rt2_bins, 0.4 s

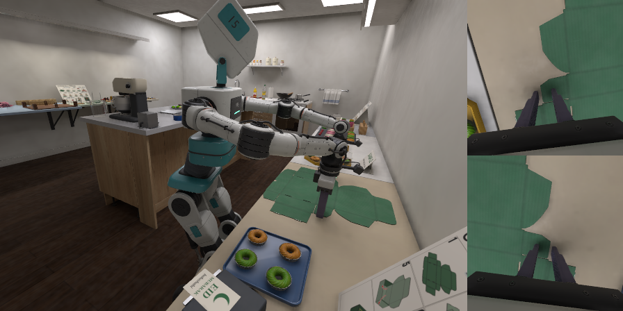R 539 -215 834, 2 8 -100, -26 -96 -8, 32. L 629 120 834, -2 -8 -100, -26 -96 8, 32. Base. Camera 374 -955 1290, -22 91 -34, 97 25 4

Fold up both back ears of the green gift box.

0 130 132 131 128 128 128 191 127 124 131 128 128 128 192 128 128 128
